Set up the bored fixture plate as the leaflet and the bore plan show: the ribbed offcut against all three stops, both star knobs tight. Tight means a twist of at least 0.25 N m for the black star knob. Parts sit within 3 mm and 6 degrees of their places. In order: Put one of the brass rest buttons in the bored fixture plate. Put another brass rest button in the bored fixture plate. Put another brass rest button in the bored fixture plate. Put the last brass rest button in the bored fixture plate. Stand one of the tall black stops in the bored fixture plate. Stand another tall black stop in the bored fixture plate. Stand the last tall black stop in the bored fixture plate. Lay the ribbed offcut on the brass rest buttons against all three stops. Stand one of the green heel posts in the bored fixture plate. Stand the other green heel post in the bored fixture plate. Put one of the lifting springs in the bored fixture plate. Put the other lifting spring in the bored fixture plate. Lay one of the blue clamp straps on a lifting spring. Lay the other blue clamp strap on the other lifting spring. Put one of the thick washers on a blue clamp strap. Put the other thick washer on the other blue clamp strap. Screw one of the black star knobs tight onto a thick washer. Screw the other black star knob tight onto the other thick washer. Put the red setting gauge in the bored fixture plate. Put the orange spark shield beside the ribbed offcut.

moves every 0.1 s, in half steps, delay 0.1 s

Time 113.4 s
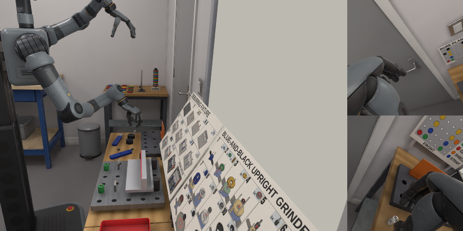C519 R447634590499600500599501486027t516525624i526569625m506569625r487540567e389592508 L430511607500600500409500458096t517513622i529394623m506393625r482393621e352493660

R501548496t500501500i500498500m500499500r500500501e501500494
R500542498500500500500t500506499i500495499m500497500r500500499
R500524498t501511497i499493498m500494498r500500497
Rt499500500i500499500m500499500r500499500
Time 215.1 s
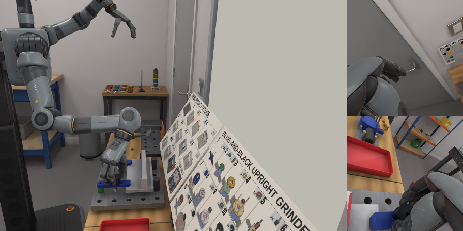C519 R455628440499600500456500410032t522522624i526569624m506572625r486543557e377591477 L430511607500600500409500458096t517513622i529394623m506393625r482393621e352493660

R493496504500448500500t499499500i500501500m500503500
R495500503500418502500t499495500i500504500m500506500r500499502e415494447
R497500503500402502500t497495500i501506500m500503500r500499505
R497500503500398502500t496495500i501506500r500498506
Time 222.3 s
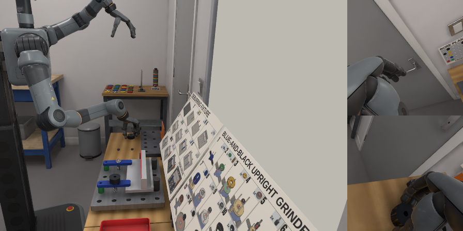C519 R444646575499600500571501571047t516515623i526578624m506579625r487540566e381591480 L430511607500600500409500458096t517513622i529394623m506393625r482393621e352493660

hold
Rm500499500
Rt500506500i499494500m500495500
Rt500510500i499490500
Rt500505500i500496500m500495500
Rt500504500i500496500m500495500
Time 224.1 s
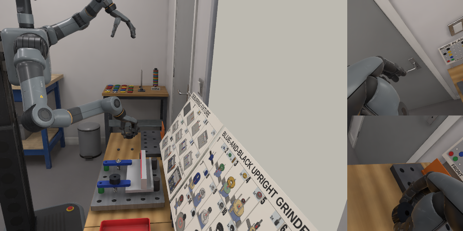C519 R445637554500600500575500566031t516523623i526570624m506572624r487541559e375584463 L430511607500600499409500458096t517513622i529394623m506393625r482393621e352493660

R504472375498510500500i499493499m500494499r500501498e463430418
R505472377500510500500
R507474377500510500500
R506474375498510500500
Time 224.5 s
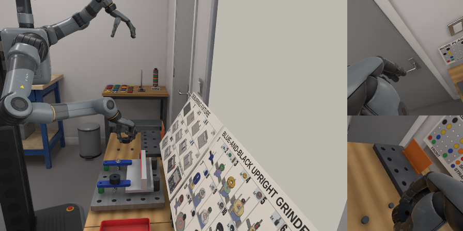C519 R446631526500600501580500560031t516523624i526570625m506571625r487542557e366570445 L430511607500600500409500458096t517513622i529394623m506393625r482393621e352493660

R506474375498508500500
R506472375498508500500
R506474381500510500500
R505478387500510500500
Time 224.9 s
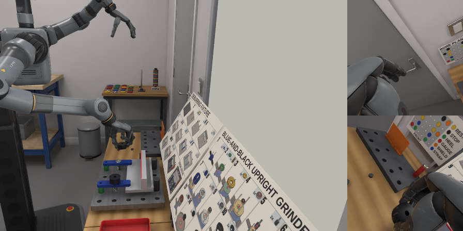C519 R447625499500600500584500555031t516523624i526570625m506571625r486542556e357551434 L430511607500600500409500458096t517513622i529394623m506393625r482393621e352493660

R506492408498508500500
R505508435
R502514465498502500500
R501506485
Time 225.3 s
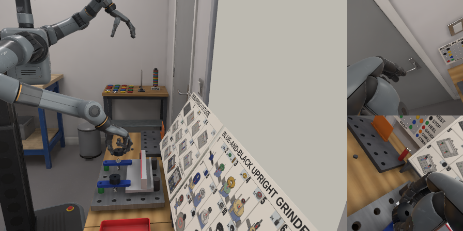C519 R447624479500600500586500550031t516523624i526570625m506571625r486542556e353539430 L430510607500600500409500458096t517513622i529394623m506393625r482393621e352493660

hold
hold
R498500500500502500500
hold
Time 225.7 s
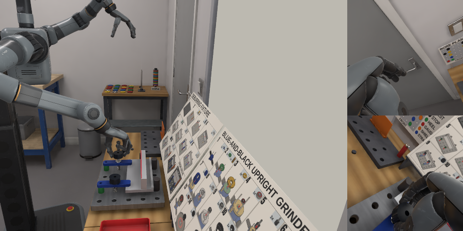C519 R448624477499600500587501550031t516523624i526570625m506571625r486542556e353539430 L430511607500600500409500458096t517513622i529394623m506393625r482393621e352493660

hold
R500504502500500498500
R500508502
R500508500498500499500
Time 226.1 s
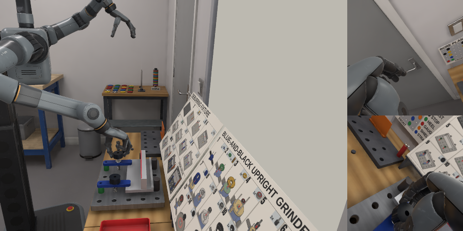C519 R447625477500600500587500549031t516523624i526570625m506571625r486542556e353540430 L430511607500600500409500458096t517513622i529394623m506393625r482393621e352493660

R500508500
R498508500
R498508500
R500508500
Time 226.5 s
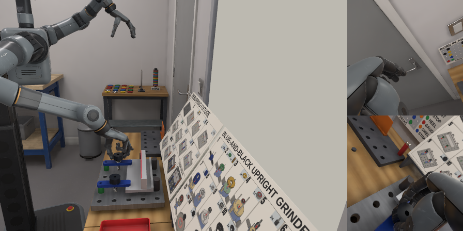C519 R447627478500600499587500549031t516523624i526570625m506571625r486542556e352542431 L430511607500600500409500458096t517513622i529394623m506393625r482393621e352493660

R500508500
R500500500
hold
hold
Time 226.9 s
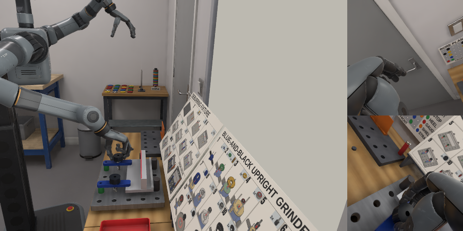C519 R448628477501600499587500549031t516523624i526569625m506571625r486542556e352543431 L430510607500600500409500458096t517513622i529394623m506393625r482393621e352493660

hold
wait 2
R500500502500502500500
R500500502500514500500
R502500501500534500500
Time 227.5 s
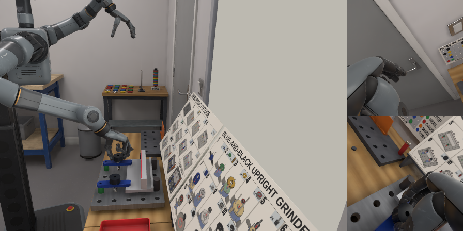C519 R448628477501600499587500549031t516523624i526569625m506571625r486542556e352543431 L430511607500600500409500458096t517513622i529394623m506393625r482393621e352493660

R502500501500562500500t503511498i500495499r500501500
R502500501500586498500
R502500501500598498500m500495499e463628592
R502500501500600498500
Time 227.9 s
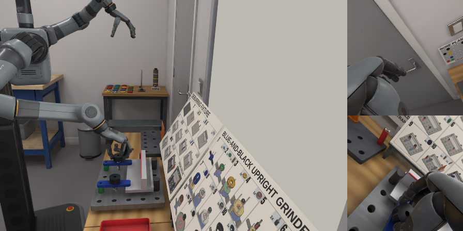C519 R448627478500600499600500499031t517523624i526569625m506571625r486543556e340570446 L430510607500600500409500458096t517513622i529394623m506393625r482393621e352493660

R504500499500600498500e517594593
R502500500498594499500
R500500502498560500500
R500500502498522500500
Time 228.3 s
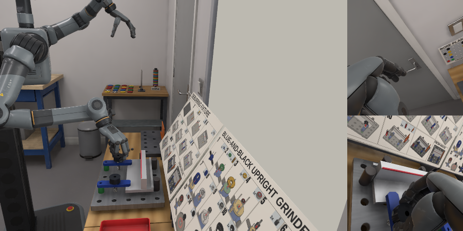C519 R449627478500600499577500436031t517523624i526570625m506571625r486543556e345586463 L430511607500600500409500458096t517513622i529394623m506393625r482393621e352493660

Rt501510498m500495498
R500500500500500500500i500495499
R500500500t501507498i500496499m500496498
R500498500t501502500i500499500m500499500
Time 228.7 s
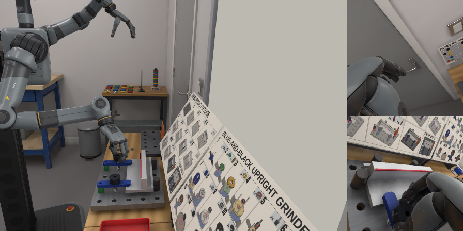C519 R449627478500600499574500433031t516523624i526569625m506571625r486543556e345586464 L430510607500600500409500458096t517513622i529394623m506393625r482393621e352493660

Rt500499500i500501500m500501500
R506498492500498500500t500499500i500501500m500501500
R515498486500494500500t500499500i500502500m500502500
R529498501500494500500t500499500i500503500m500503500e527498491
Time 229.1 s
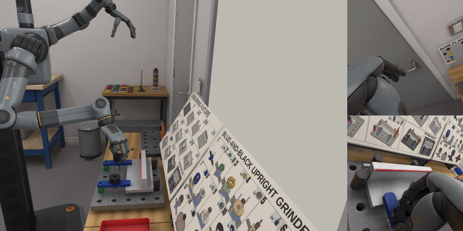C519 R449627477499600499574500433035t516520624i526570625m506572625r486543556e345586463 L430511607500600500409500458096t517513622i529394623m506393625r482393621e352493660

R534500521500494500500t500501500i500504500m500504500
R508500539500492500500
R473502542500492500500t501503499
R458500506500494500500i500501500m500499500r500498504
